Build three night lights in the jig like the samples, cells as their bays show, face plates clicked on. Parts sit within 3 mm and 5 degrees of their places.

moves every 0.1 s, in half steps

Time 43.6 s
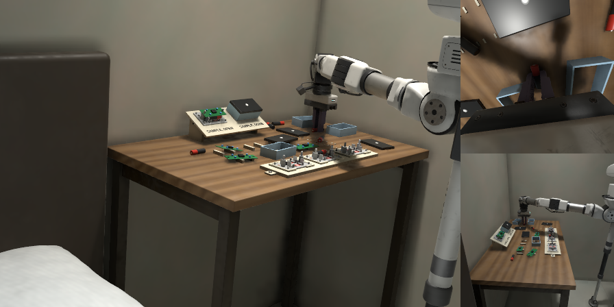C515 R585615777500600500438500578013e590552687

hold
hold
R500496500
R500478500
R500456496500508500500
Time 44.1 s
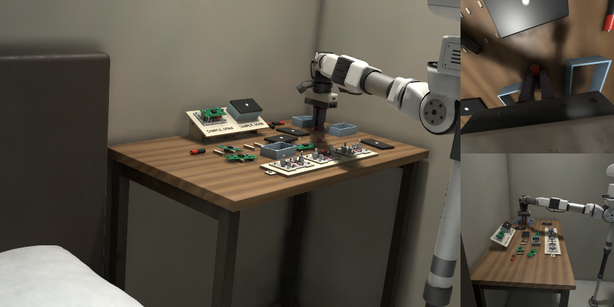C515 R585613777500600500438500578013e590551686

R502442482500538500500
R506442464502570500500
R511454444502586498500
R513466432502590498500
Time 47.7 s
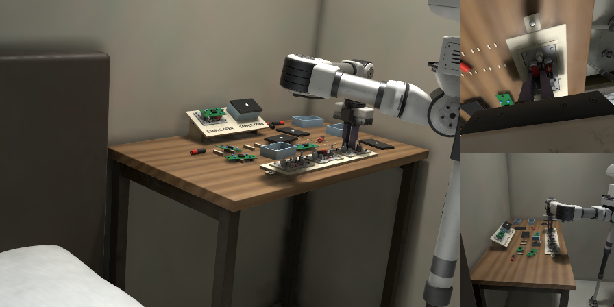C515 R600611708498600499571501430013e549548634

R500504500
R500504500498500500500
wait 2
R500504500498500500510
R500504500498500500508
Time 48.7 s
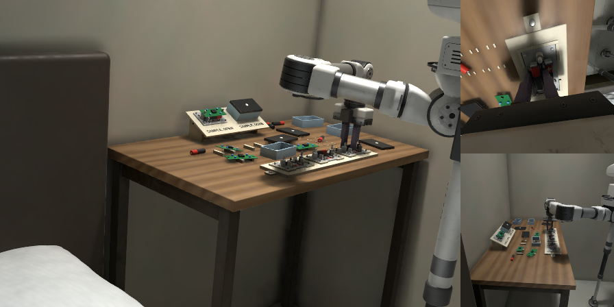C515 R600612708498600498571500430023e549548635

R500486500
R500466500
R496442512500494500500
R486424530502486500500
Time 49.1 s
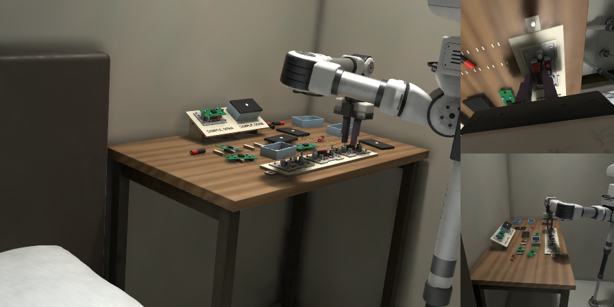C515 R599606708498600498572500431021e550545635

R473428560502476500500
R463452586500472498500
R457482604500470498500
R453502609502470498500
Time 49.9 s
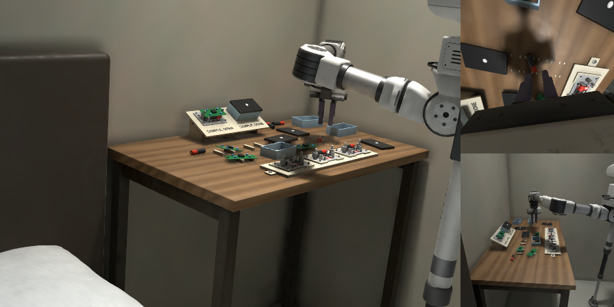C515 R585601740501600499592499461021e559545656

R494546514502488502500
R498522502502494502500
R500506500
hold
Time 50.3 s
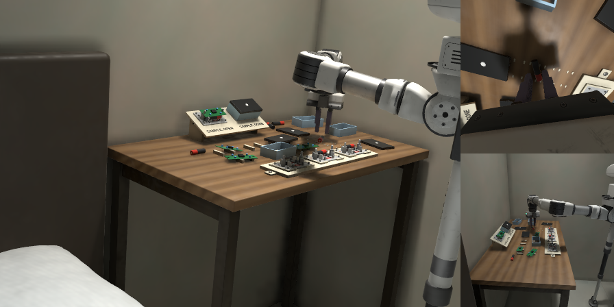C515 R584609743500600500595500469021e559548656

hold
R500512500
R500522500
R500528500500502500500e498520500
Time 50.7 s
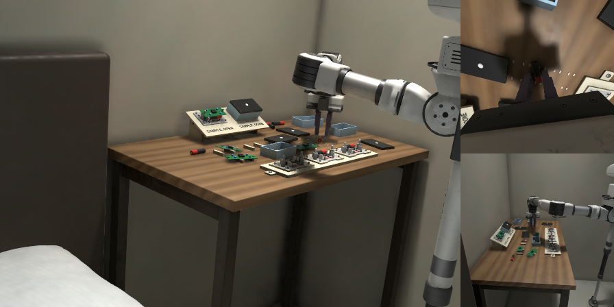C515 R584611743500600500595500468021e559549657

R500524500e498520500
R500518500
R500512500
R500506500
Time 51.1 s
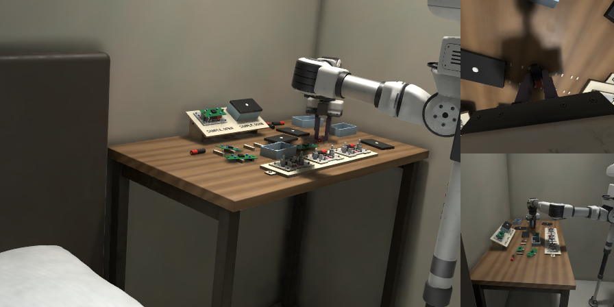C515 R584615743500600500595500468021e559552657

hold
hold
R500500500500500500479
hold
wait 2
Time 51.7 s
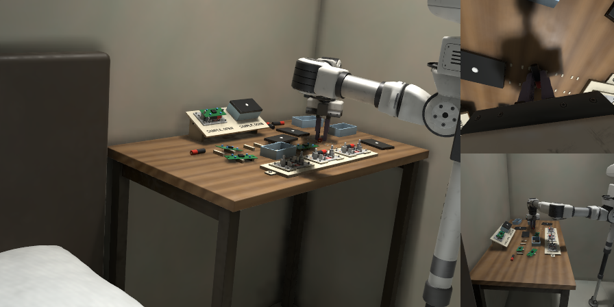C515 R584615743500600500595500468014e559552657

R498496500500496500500
R496478494500480500500
R492458484500458500500
R484448460500436500500
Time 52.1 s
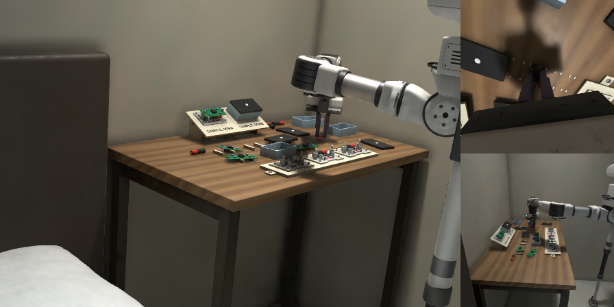C515 R583611742500600500598500481013e558550655

R475450436498420500500
R467462418498412500500
R465474412498410502500
R465486408498410502500
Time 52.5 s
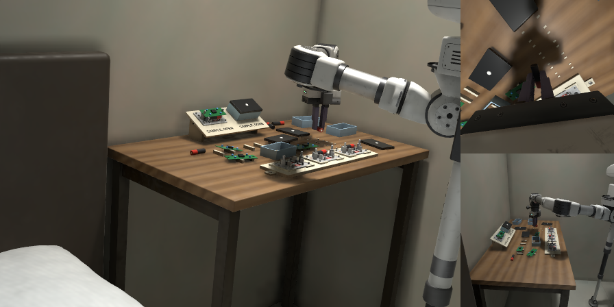C515 R577603727500600500592500538013e552543640

R463492408498410500500
R463496408498408500500
R463498408498408500500e485484402
R465498408498410500500e491484402
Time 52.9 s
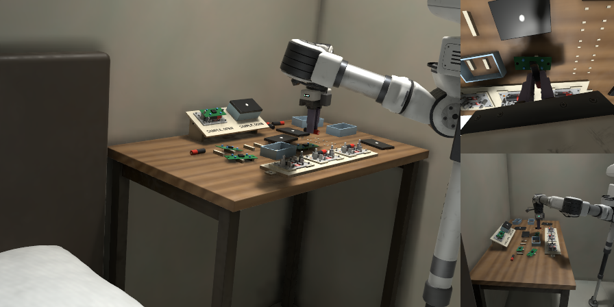C515 R571602711500600500558500581013e548538621

R463498408500410500500e497482400
R463498408498410502500e505476402
R463498408498410500500
R463498408498410500500
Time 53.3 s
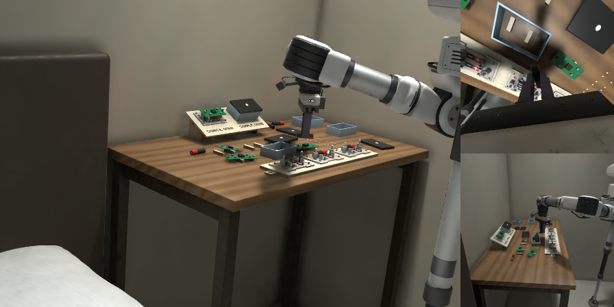C515 R564602692500600500500500600013e549534601

R463496408500410500500
R465498408498412500500
R463500408498418500500
R463502404498446500500
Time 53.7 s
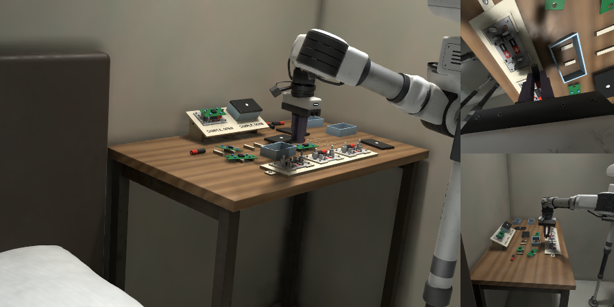C515 R555601671500600500436500577013e555529581

R463504406e535506408
R475518436
R486532472
R496528494
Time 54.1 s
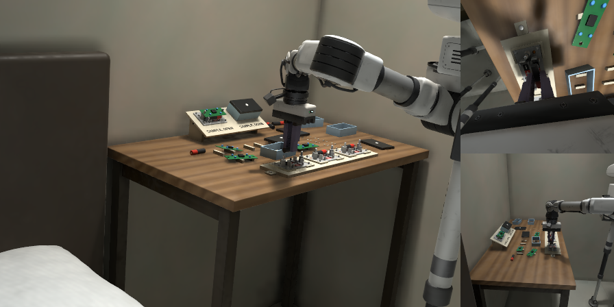C515 R550603657500600500429500570013e559531569

hold
hold
hold
hold
R502504500504500496500
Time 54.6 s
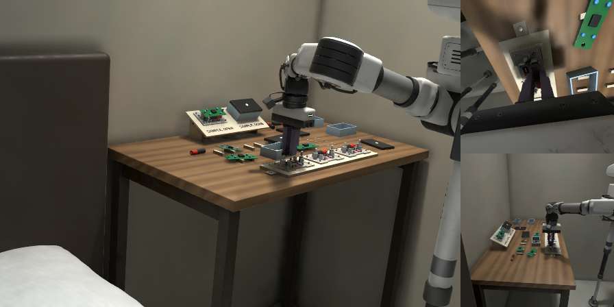C515 R550606657500600500429500571013e559531569

R502508500508500494500
R500508500
R500506500502500498500
R500508500
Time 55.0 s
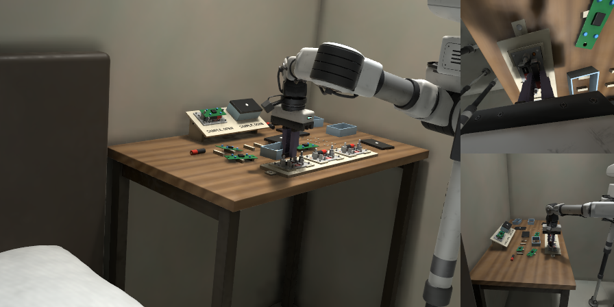C515 R550607657503600503429500570013e559534567

R500512500
R500516500
R500516500
R500520500
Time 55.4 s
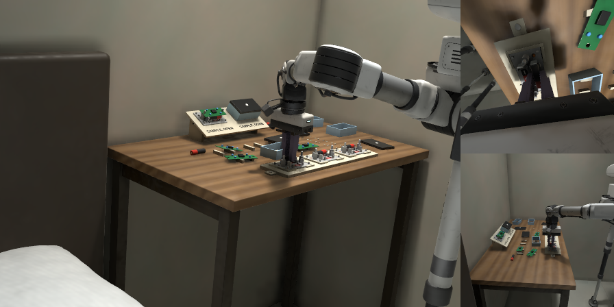C515 R550610657503600503429500571013e559535567

R500526500
R500522500
hold
R500512500
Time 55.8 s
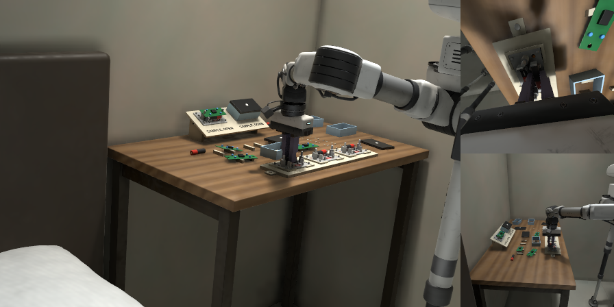C515 R550611657503600503429500571013e558535567

R500506500
R500504500
hold
hold
R500504500500500500510
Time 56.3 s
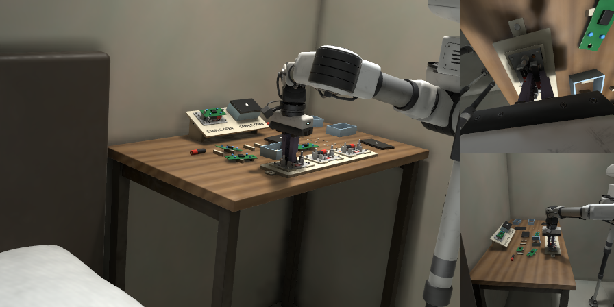C515 R550611657503600503429500571013e559535567

R500504500500500500508
hold
hold
R500488500
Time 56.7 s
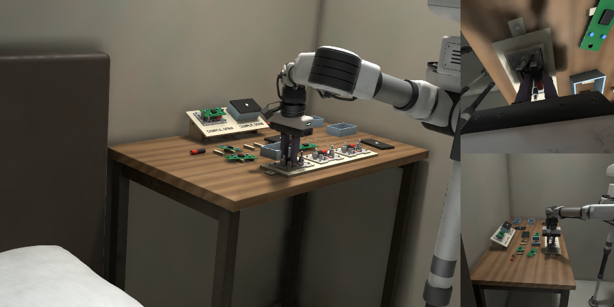C515 R550611657503600503429500571021e558536567

R500468500
R484446502
R458434508
R428440517
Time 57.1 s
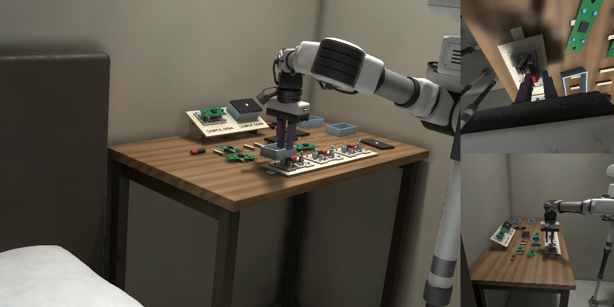C515 R545601658503600503429500570021e560532567

R406460525498500500500
R394480527
R388492529
R386498529500498502500
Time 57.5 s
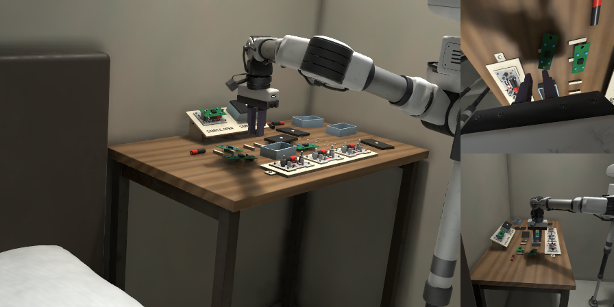C515 R523596663503600502429501570021e555532577

R386502529498498504500
R386508529
R388514529
R392528527
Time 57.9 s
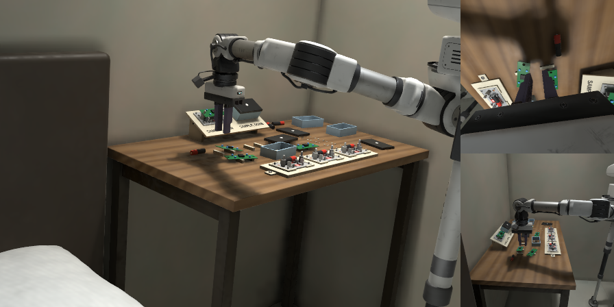C515 R503597668502600501428501570021e550536591

R400542525
R424554517498500504500
R454554511
R480542504
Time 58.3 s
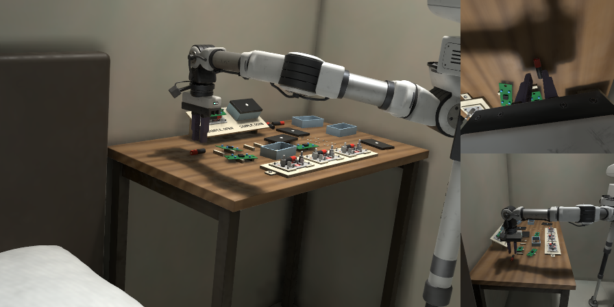C515 R487607672501600500429500570021e546543603

hold
hold
hold
hold
R500512502
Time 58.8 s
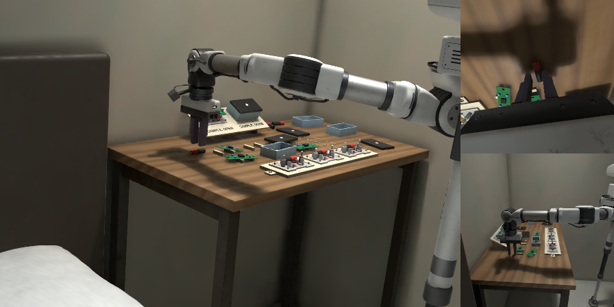C515 R487608672500600500428500570021e546545604

R502522502
R502530502
R500526502
R500520502
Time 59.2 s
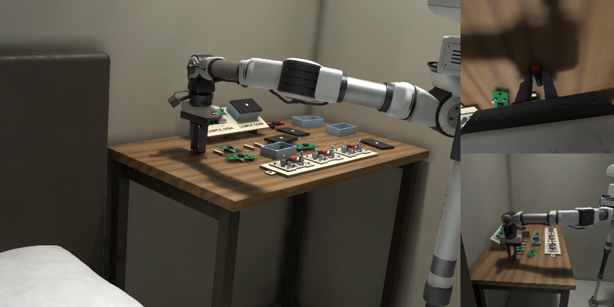C515 R487613672500600500428500570021e546547604

R500512500
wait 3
R500500500500500500479
hold
hold
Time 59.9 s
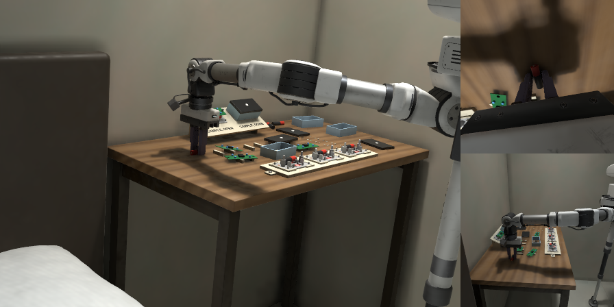C515 R487615672500600500428500570021e546548604

hold
hold
hold
R502488500500506500500
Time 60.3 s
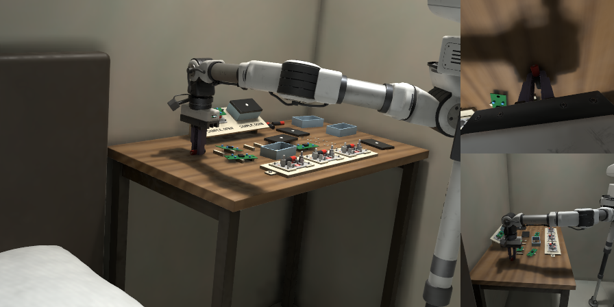C515 R487615672500600500429500570013e546548604

R506468500500520500500
R522450502500542500500
R548444503502566500500e506476468
R572452503502582500500
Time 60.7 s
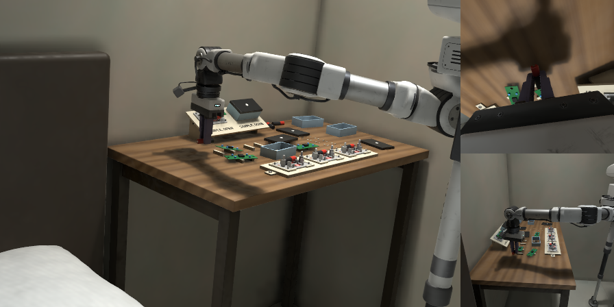C515 R492607673500600500450500586013e547544601

R586464503500588500500
R592478505500590500500
R594486505500590498500
R594492505500588498500
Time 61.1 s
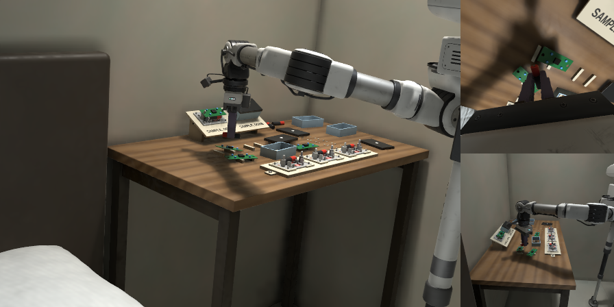C515 R512601674500600500517500599013e549540592

R594494505500588498500
R594496505502588500500
R594494505502588498500
R594494505500588498500
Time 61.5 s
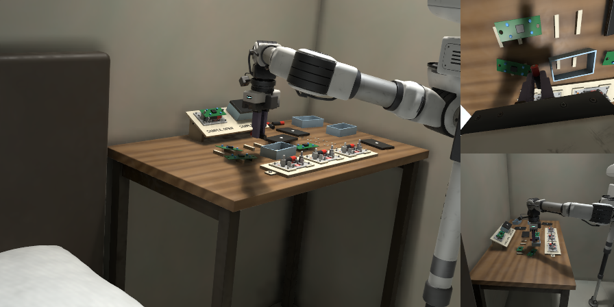C515 R529600675499600500565500576013e550540587

R594494505500588498500
R594496505500588500500
R594496505500590500500
R594496505500590500500
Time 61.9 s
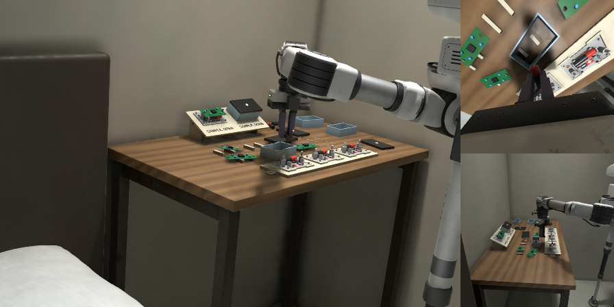C515 R550599676499600500599501516013e550540586

R594496505500588498500
R594496505500588498500
R592496505500588498500
R588502505500584498500
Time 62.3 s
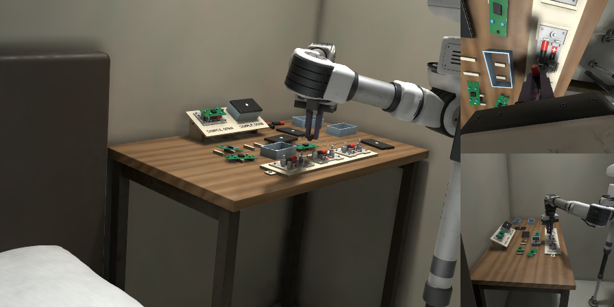C515 R569599677500600500590500456013e549542589

R582514505500576498500e490524532
R560528503500556500500
R530540502500528500500
R508534500
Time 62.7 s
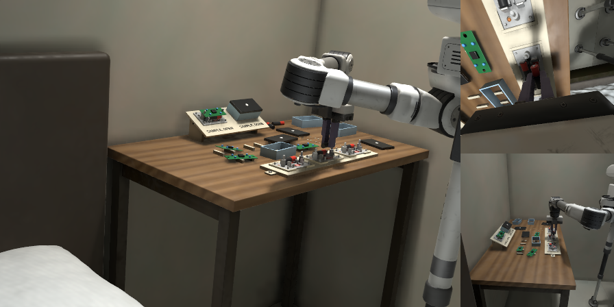C515 R579605678500600500571500429013e547546593

R500520500
R500506500500500500500
hold
hold
R500504502
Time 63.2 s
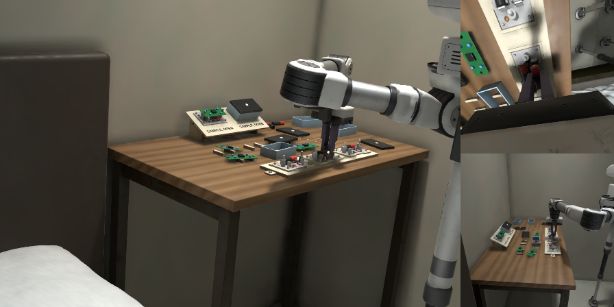C515 R579606678500600500570500429013e547547594

R500510504500502500500
R502514502
R500516500
R500516500
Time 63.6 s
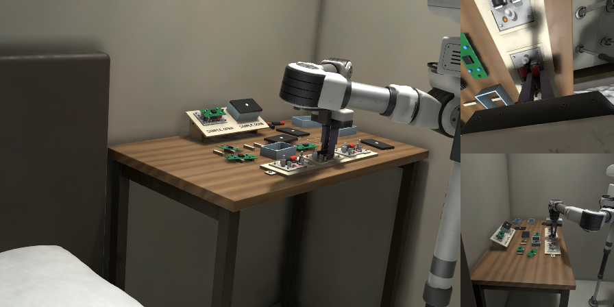C515 R579609678500600500570500428013e547549594

R500518500
R500522500
R500526500
R500522500
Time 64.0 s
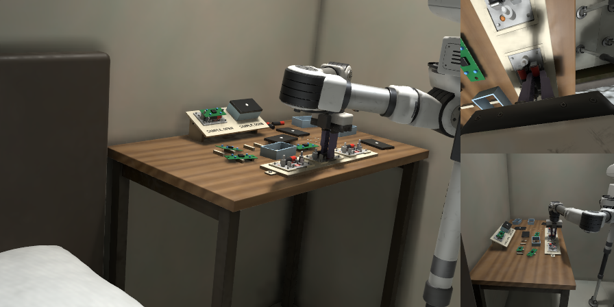C515 R579611678500600500570500428013e547550594

R500516500
R500510500
R500504500
hold
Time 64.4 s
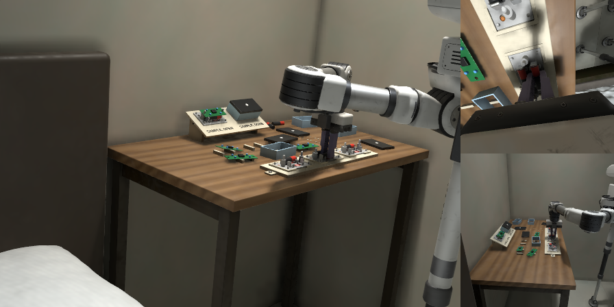C515 R579611678500600500570500428013e547550594

hold
R500504500500500500510
R500504500500500500504
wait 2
R502500500
R500480500
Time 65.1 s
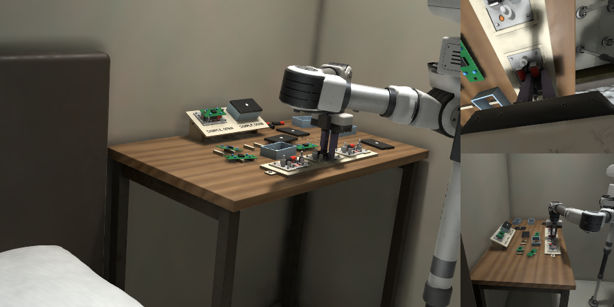C515 R580612678500600500570500428017e547550594

R500458502
R498434508500506500500
R498428524500516500500
R493450558500540498500
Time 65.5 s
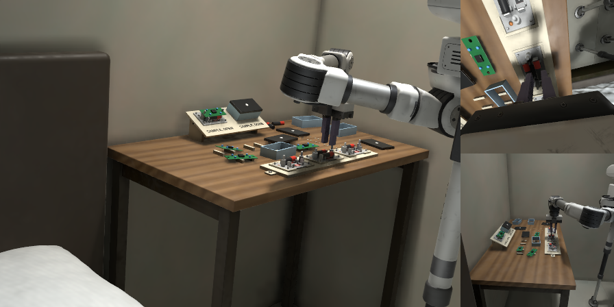C515 R579602679500600500568500427017e547544596

R491484592500562498500
R489504612500574498500
R489510614500574500500
R489510612502574500500
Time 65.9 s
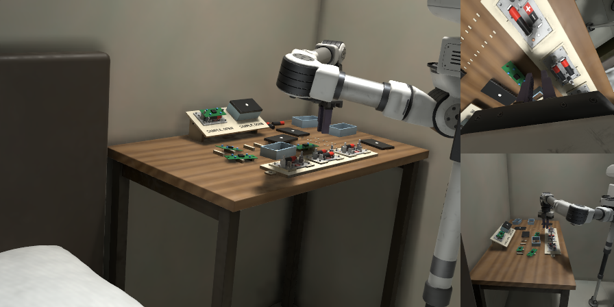C515 R577598700501600499526499403017e546546616

R487510614502576500500
R487510614502576500500
R487510614502576500500
R489512614502576500500
